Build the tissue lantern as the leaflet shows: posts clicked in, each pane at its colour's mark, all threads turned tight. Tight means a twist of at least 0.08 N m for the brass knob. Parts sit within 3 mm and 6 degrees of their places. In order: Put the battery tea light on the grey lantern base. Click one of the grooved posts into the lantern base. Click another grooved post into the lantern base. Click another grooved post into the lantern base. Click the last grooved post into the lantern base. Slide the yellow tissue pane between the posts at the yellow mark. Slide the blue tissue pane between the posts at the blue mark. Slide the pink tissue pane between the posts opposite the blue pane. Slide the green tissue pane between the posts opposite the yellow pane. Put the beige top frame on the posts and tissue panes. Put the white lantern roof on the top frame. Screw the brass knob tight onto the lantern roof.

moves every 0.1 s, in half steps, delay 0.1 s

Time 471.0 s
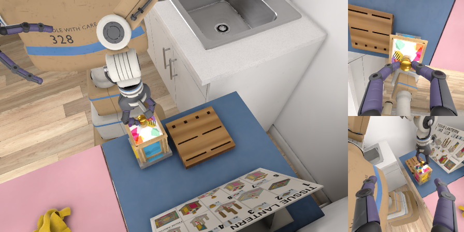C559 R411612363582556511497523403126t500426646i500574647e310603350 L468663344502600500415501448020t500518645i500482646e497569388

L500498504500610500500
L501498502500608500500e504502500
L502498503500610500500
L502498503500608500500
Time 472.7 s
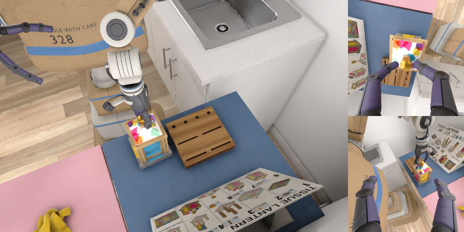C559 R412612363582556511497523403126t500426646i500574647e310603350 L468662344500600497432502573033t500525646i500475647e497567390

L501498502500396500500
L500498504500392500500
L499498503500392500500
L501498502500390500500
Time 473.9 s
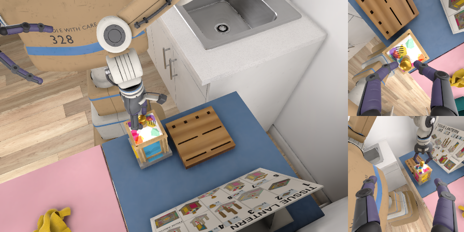C559 R412612363582556511497523403126t500426646i500574647e310603350 L469662344501600502494502400033t500525646i500475647e502577384

L502498503498392501500
L502498503498390501500e503500501
L502498503500390500500
L500498504501392502500e502504499
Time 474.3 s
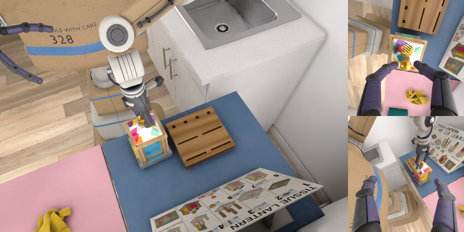C559 R412612363582556511497523403126t500426646i500574647e310603350 L469662344499600501568501427033t500525646i500475647e504578384

L500498504501390502500
L500498504500392500500e503500501
L502498503500390500500e503498501
L502496503498388501500e503498501
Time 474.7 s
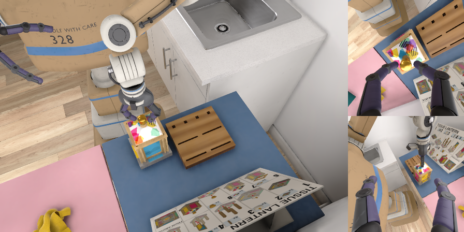C559 R412612363582556511497523403126t500426646i500574647e310603350 L469663344498600501600502500033t500525646i500475647e505578384

L499498503498390501500e503502501
L499498503500390500500t500496500i500505500
L500498504501390502500e499502498
L502498503499398503500t500496500i500505500
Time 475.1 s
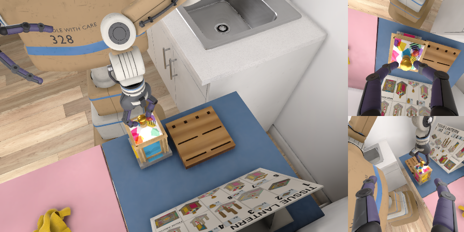C559 R412612363582556511497523403126t500426646i500574647e310603350 L468663344498600499568502574030t500523646i500477647e506579384

L502498503500438500500t500496500i500505500
L502498503500476500500t500496500i500505500
Lt500500501i500502499
Lt500491496i500515494
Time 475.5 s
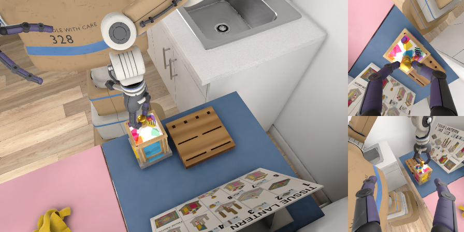C559 R412612363582556511497523403126t500426646i500574647e310603350 L469662344499600498534502594024t500520646i500480647e506579384

L499498503500508500500t500481492i500528487
L499498503500546500500t500475487i500536480
L501498502500586500500e490486507
L502498503500604500500t500475488i500535481
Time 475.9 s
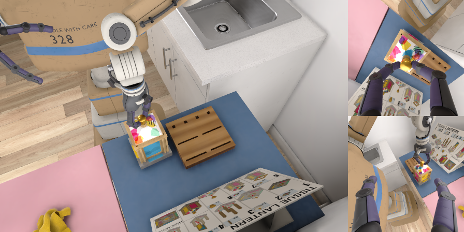C559 R412612363582556511497523403126t500426646i500574647e310603350 L468663344498600499555502583020t500518645i500482646e506579384

L502498503500608500500t500476489
L502498503500608500500
L502498503499608498500e482482505
L501500502499606498500
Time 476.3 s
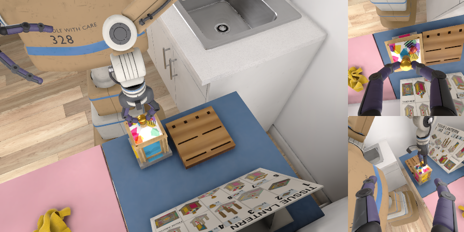C559 R412612363582556511497523403126t500426646i500574647e310603350 L468663344498600500598502518020t500518645i500482646e504575386

L501500502500608500500
L501498502500610500500
L503498501500608500500
L501498502500608500500
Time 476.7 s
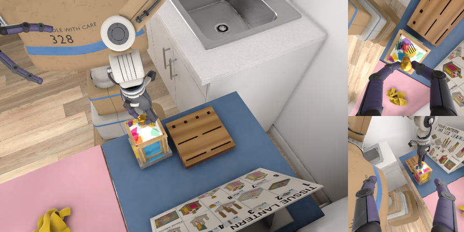C559 R412612363582556511497523403126t500426646i500574647e310603350 L468663344499600502580502441020t500518645i500482646e500572387

L502500503499606498500e490498499
L502498503497608499500
L501498502500610500500e498504497
L501500502500606500500
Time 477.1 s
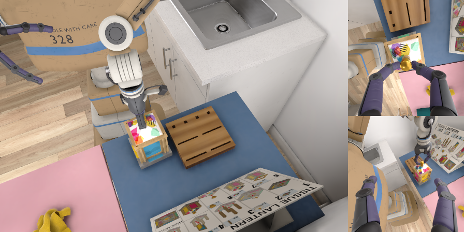C559 R411612363582556511497523403126t500426646i500574647e310603350 L469663344501600502513501401020t500518645i500482646e498570388

L501498502500606500500e494500499
L501498502499608498500
L501500502497608499500e499502498
L502500503498606501500e508506497
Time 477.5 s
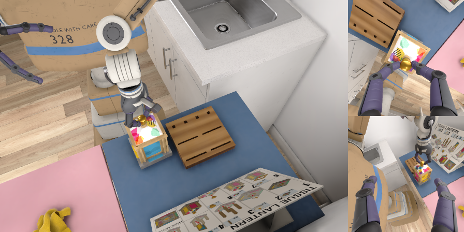C559 R411612363582556511497523403126t500426646i500574647e310603350 L468663344502600500430502429020t500518645i500482646e497569388

L502498503500608500500e503504498
L502498503500606500500e499502498
L500500504500608500500
L500498504500608500500e503500501
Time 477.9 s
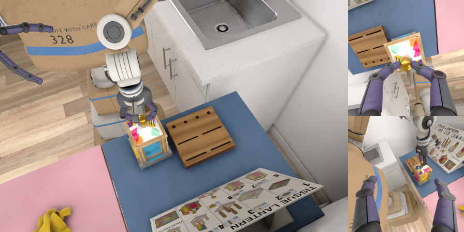C559 R411612363582556511497523403126t500426646i500574647e310603350 L468663344502600499400502491020t500518645i500482646e497570388

L502498503500602500500
L502500503500566500500
L502498503500528500500
hold
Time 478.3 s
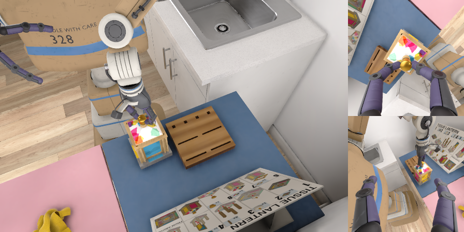C559 R411612363582556511497523403126t500426646i500574647e310603350 L468663344501600498413502549020t500518645i500482646e497568389

hold
L501498502498514501500
L501498502498524501500
L501498502500520500500
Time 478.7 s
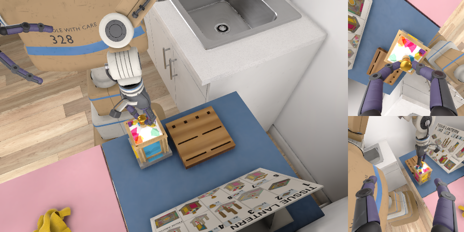C559 R412612363582556511497523403126t500426646i500574647e310603350 L468663344501600498417502555020t500518645i500482646e497568389

L501498502500512500500
hold
hold
L501498502500512500500
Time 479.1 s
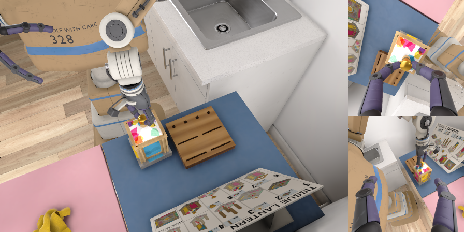C559 R412612363582556511497523403126t500426646i500574647e310603350 L468663344501600498421502561020t500518645i500482646e497568390

L501500502500522500500
L501498502500518500500
L501498502500510500500
hold
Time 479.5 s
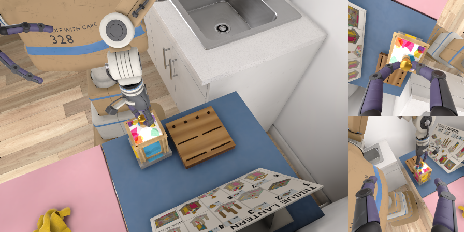C559 R412612363582556511497523403126t500426646i500574647e310603350 L468663344501600498428502570020t500518645i500482646e497568390

hold
L501498502500512500500
L501498502500522500500
L501498502498520501500
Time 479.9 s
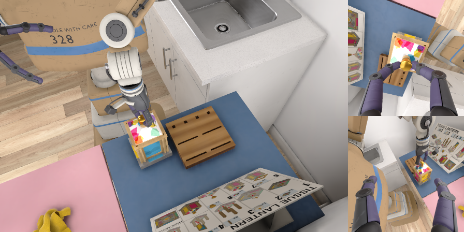C559 R412612363582556511497523403126t500426646i500574647e310603350 L468663344501600498432502574019t500518645i500482646e496567390

L502498503498512501500
L502498503500506500500
hold
hold
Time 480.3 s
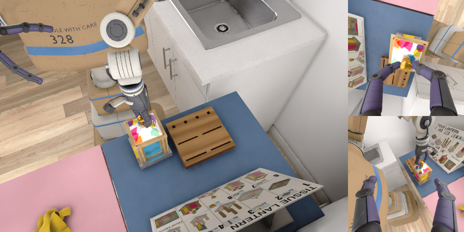C559 R411612363582556511497523403126t500426646i500574647e310603350 L468663344500600498438502578019t500518645i500482646e496567390

Lt500487495i500519492
Lt500501500i500501500
Lt500502500i500498500
Lt500504500i500496500
Lt500507500i500491500
Lt500509500i500491500
Lt500505500i500494500
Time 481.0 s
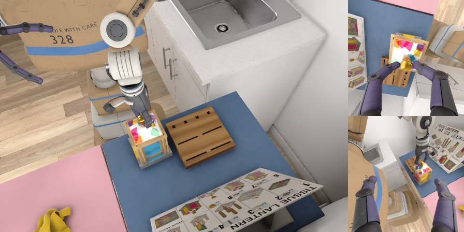C559 R412612363582556511497523403126t500426646i500574647e310603350 L468663344500600498438502579029t500523645i500478646e496567390

hold
hold
hold
L501488502
L501470502
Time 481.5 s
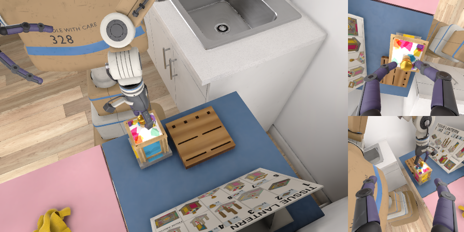C559 R412612363582556511497523403126t500426646i500574647e310603350 L468663344500600498438502579040t500529645i500472646e496567390

L502452511
L505442526
L509444547
L511458569
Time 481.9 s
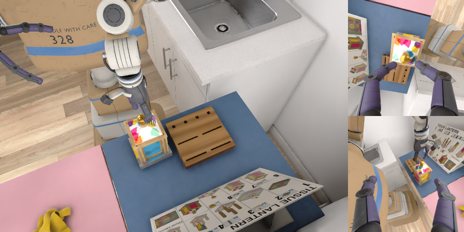C559 R411612363582556511497524403126t500426646i500574647e310603350 L469654346500600498438502579040t500529645i500472646e497562395

L511472572
L510480560
L507490536
L502494518
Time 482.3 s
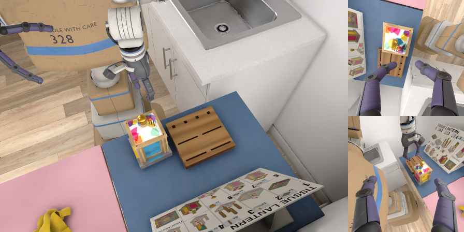C559 R412612363582556511497523403126t500426646i500574647e310603350 L471647360500600497438502579040t500529645i500472646e504557406

hold
hold
hold
hold
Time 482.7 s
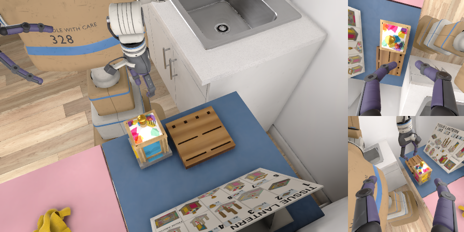C559 R412612363582556511497524403126t500426646i500574647e310603350 L471647362500600498438502579040t500529645i500472646e505556407

hold
hold
hold
hold
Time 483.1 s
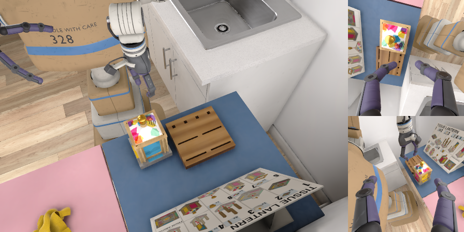C559 R412612363582556511497523403126t500426646i500574647e310603350 L471647362500600498438502579040t500529645i500472646e505556407

hold
hold
hold
hold
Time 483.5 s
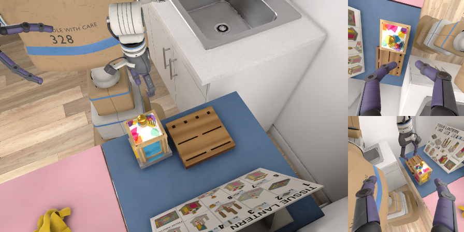C559 R412612363582556511497523403126t500426646i500574647e310603350 L471647362500600498438502579040t500529645i500472646e505556407

done
